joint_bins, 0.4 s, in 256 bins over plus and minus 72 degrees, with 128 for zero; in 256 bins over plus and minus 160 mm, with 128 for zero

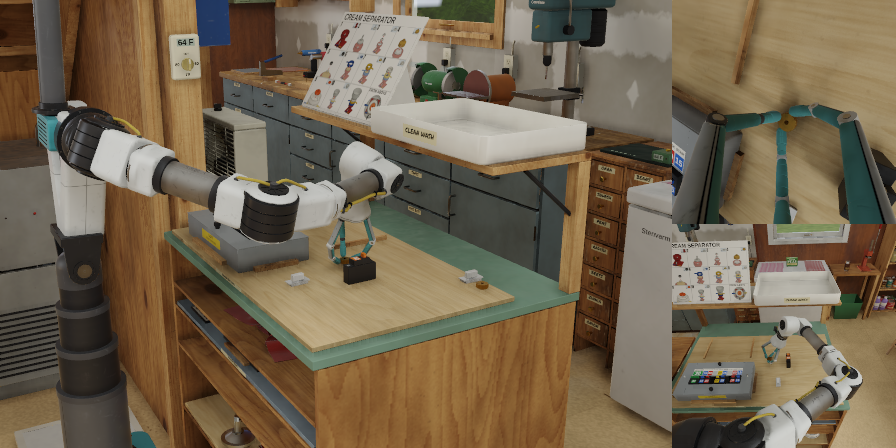R joints 68 54 -68 84 -84 76 -54, 596 -196 899, 9 41 -91, -19 -89 -42, 19, tips 0 -12 196, 17 5 198, -18 6 198. Torso joints 348. Base. Camera -300 -1802 1558, 46 84 -30, 88 -48 -1

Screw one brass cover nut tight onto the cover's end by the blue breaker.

137 129 127 130 131 134 132 7 128 128 128 128 128 128 128 128 128 128 128 128 128
